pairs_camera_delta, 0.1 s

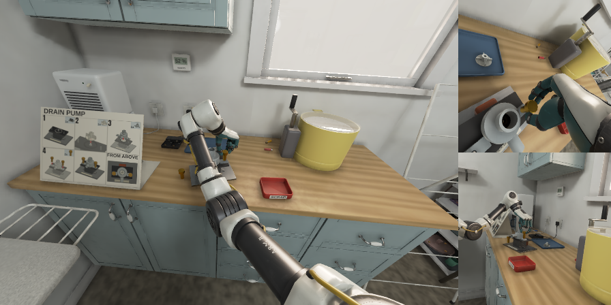R -17 -6 694, -6 83 55, 73 -34 59, 24, tips 15 25 124, 23 64 125, 6 63 126, -10 40 66, -22 39 59. Base. Head -32 28. Camera 504, 5 -83 -55

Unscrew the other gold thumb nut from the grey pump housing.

position x=+0 y=+0 z=+0 rotation rx=+1.1 ry=-19.3 rz=-12.7 grip=-18 thumb thumb_x=+1 thumb_y=+17 thumb_z=-4 index index_x=+0 index_y=-4 index_z=-2 middle middle_x=+0 middle_y=-5 middle_z=-3 ring ring_x=+0 ring_y=+0 ring_z=-2 little little_x=+1 little_y=+0 little_z=-2 | base forward=+0 left=+0 turn_left=+0.0
